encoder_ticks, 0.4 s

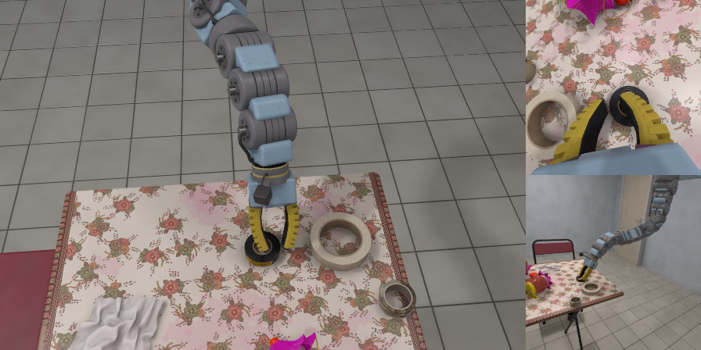R joints -17 1 26 23 42 -22 -161, 678 -48 28, 54 3 -84, 5 -100 -1, 23. Torso joints 280. Camera 1173 -103 868, -62 4 -79, 6 100 0
1853,2063,2341,2315,2527,1800,215,23,280

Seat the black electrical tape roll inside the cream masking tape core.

1836,2061,2338,2310,2510,1808,218,22,280
